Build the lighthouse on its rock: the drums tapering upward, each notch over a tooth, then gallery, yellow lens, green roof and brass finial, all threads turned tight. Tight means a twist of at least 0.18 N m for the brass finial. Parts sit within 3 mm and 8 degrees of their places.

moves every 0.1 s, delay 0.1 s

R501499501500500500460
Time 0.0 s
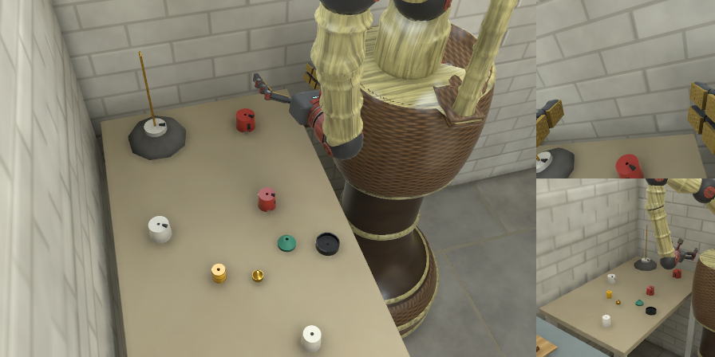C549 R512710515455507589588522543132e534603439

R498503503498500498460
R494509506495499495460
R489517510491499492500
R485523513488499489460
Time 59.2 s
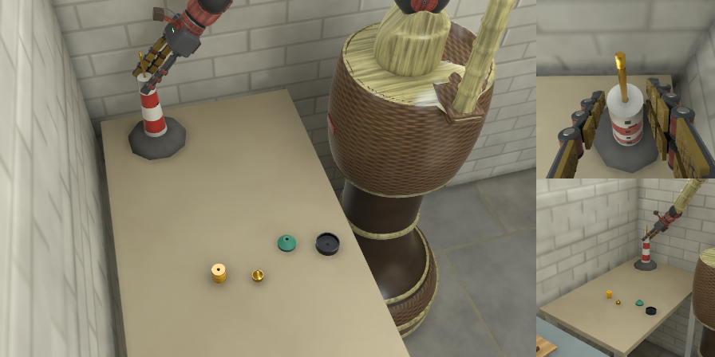C549 R428720522434572480470500595052e545593526

hold
hold
hold
R508489501500500499500
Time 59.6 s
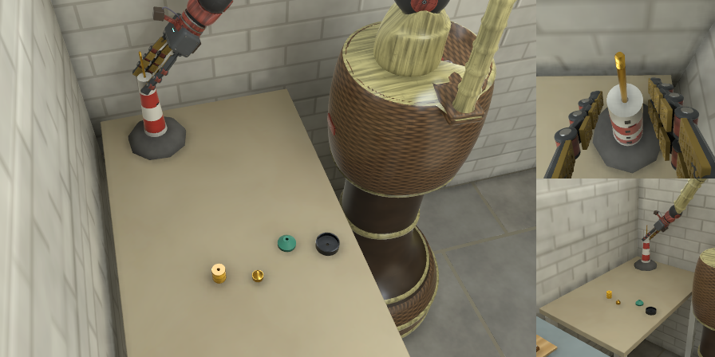C549 R428720522434572480470500595052e545593526

R517479501500501499522
R529474496501501497500
R540477489501501495500
R544485479502502493500
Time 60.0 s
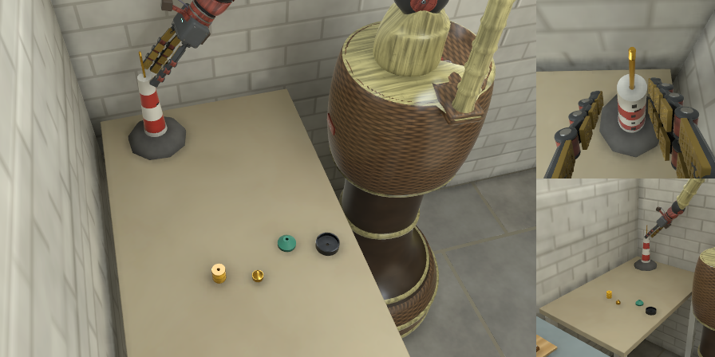C549 R437712521436574481471500596052e551585525

R545495472502502492500
R543502467502501493500
R542505465501500494500
R542506463501500494500
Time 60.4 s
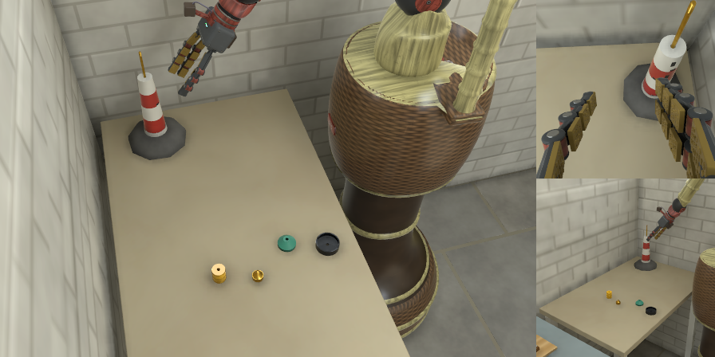C549 R455710509442580485474499597072e562575520

R542506463501500495500e513492490
R541507463500500496500
R541509464500500496500
R540511465500500497500
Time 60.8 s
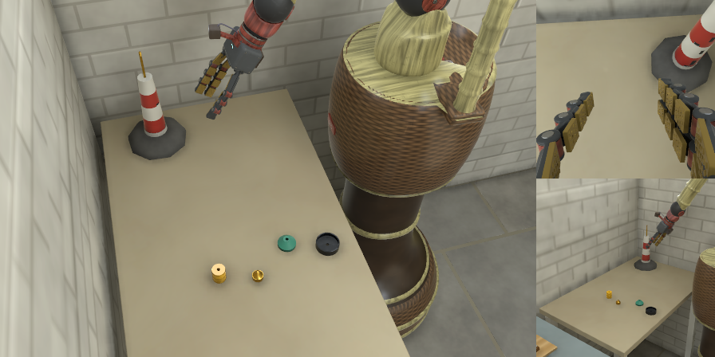C549 R472713493447584487475499597074e571573517

R540512465
R541514465
R541515466499499499500
R540516467e510515504
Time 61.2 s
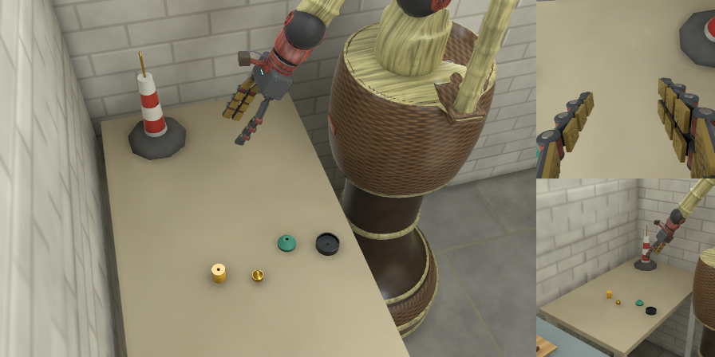C549 R489719477448585488476499597074e584581518

R539517467
R539520467499499500500e497510496
R539520468e489504487
R540521469499498501500e485502479
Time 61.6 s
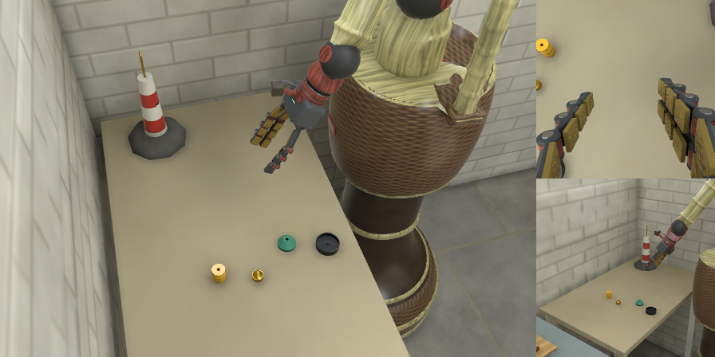C549 R505727463448584487476499597074e588587519

R539521469499498502500e486503473
R540523470499498502500e488506466
R539524471498498502500e492509461
R539524471498498503500e497512457
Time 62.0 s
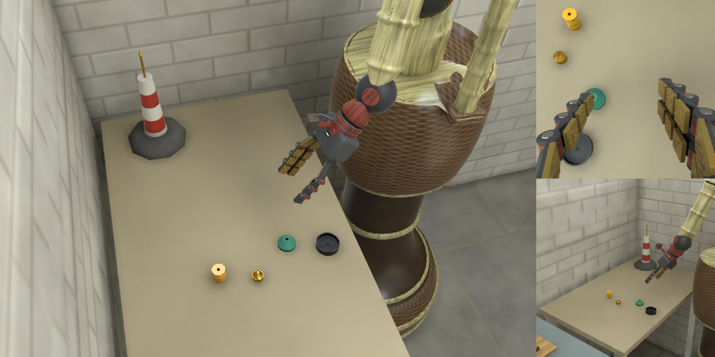C549 R522737449445582486474499597074e582589507

R538524472498498503500
R535523476498498503500
R530520479498498502500
R524516485499498502500
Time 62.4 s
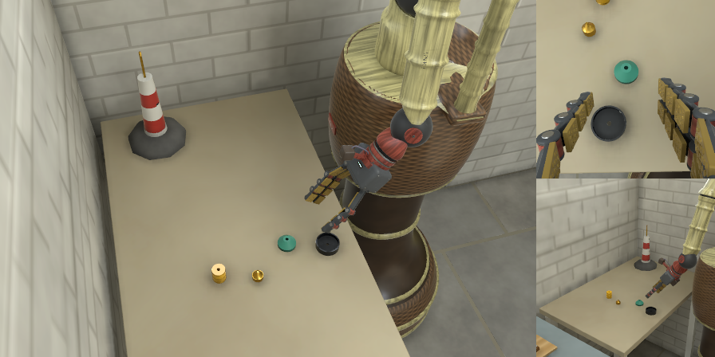C549 R537747437441579483472499596074e583595489

R516511490499498501500
R509505496
hold
hold
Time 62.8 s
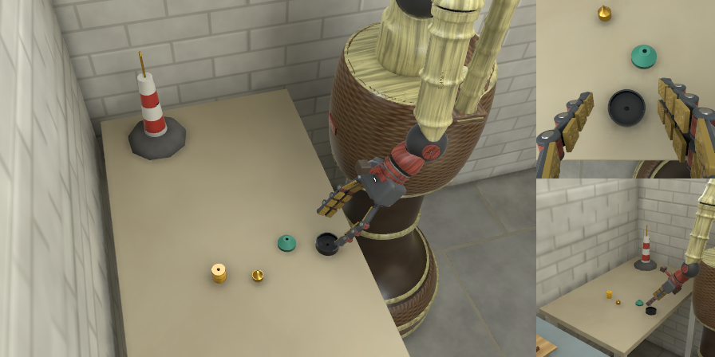C549 R542751433440578482470500596074e586600481

hold
hold
hold
R499509500
R497519499
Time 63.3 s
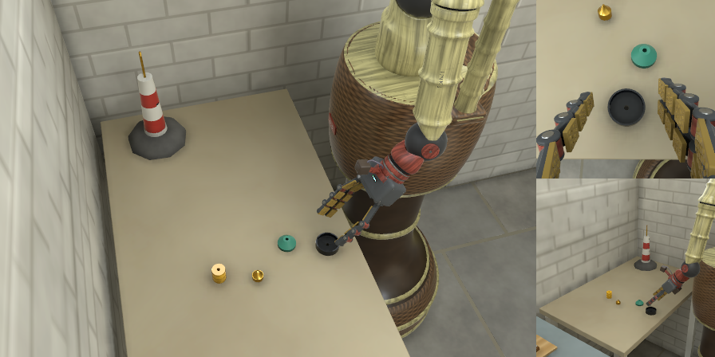C549 R542751433440578481470500595074e586600481

R497524500
R499522500
R500516502
R500510502499501500500
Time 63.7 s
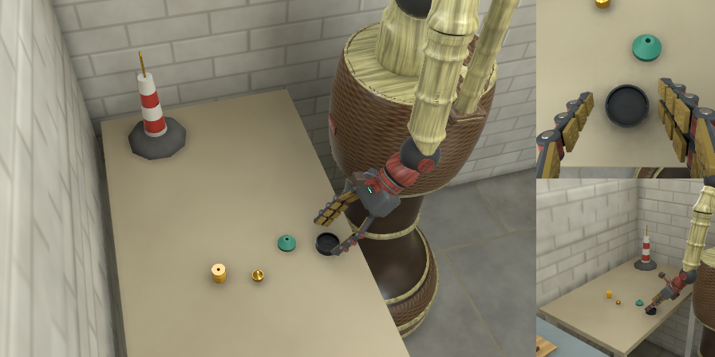C549 R541761432440578482470500595074e585607473

R500504502
R500500501500500500500
hold
R501498501500500500460
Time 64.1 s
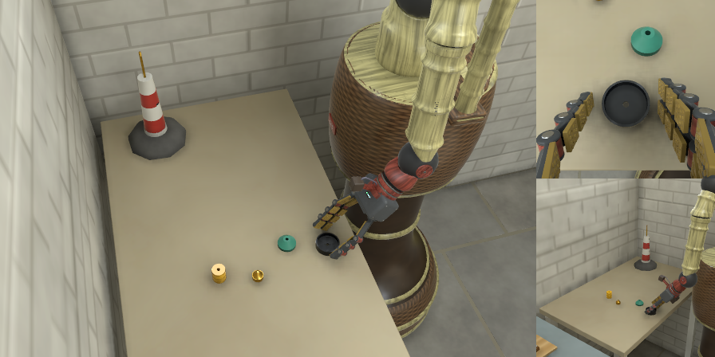C549 R541764432440578482471500596074e585609470

R501499501500500500460
R501499501500500500460
hold
R501498501500500500460
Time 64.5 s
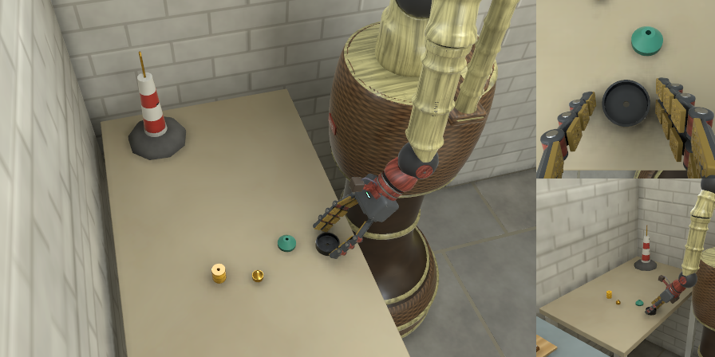C549 R541764432440578482471500596066e585609470

R500498501500500500460
R500498501500500500460
R501498501499500500490
R501498501499500500490
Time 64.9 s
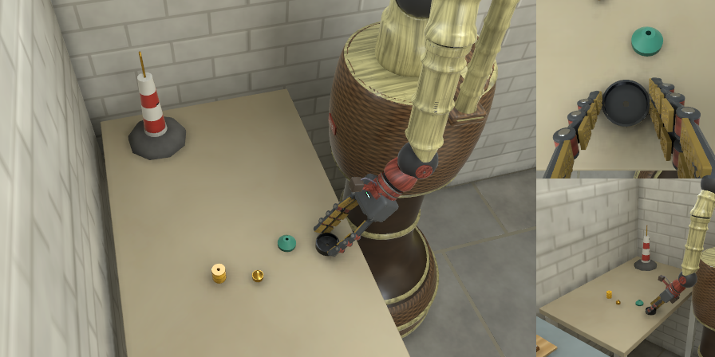C549 R541764432440578482471500596054e585609470

R501498501500500500490
hold
hold
hold
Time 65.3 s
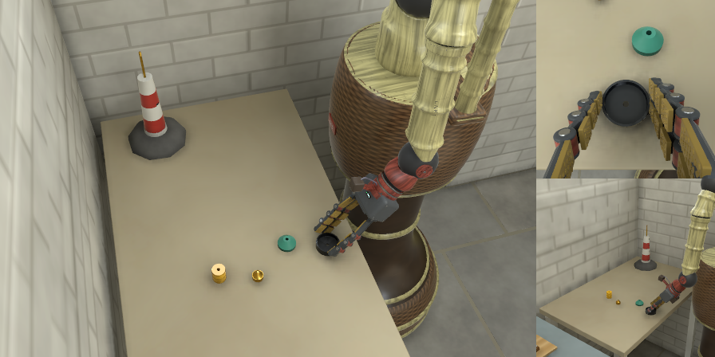C549 R541764432440578482471500596053e585609470

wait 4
R500499502
hold
R500498501
R500498501
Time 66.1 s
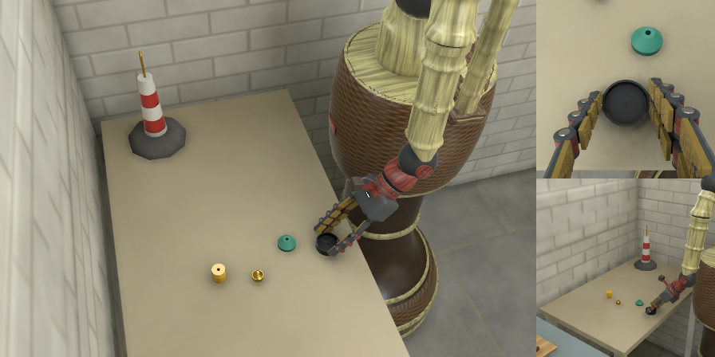C549 R541764432440578482471500596053e585609470

hold
R500496501
R499485502
R497473504500501500500
R490461510500503500500
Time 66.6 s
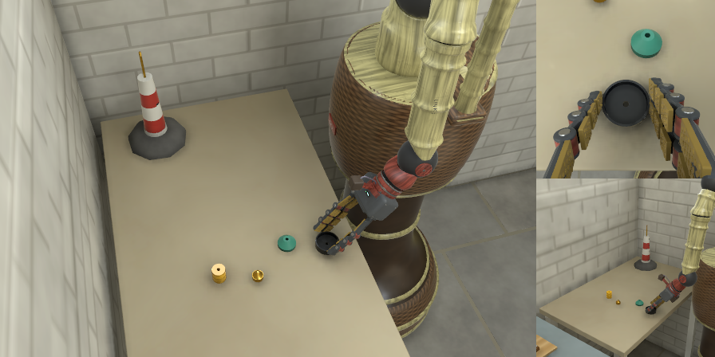C549 R540762432440578482471500596053e584607472

R482455516500504501500
R472458522500506501500
R465465528500508501500
R462471531501510501500
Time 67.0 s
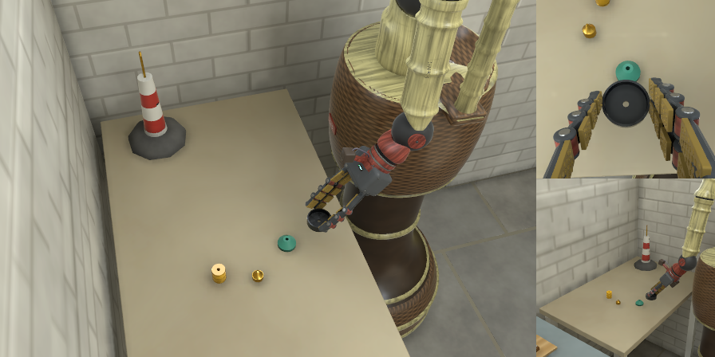C549 R533745439440578484476501597053e581592482

R461474532501510501500
R460475532501510501500
R459475532500510501500
R459474533500510502500
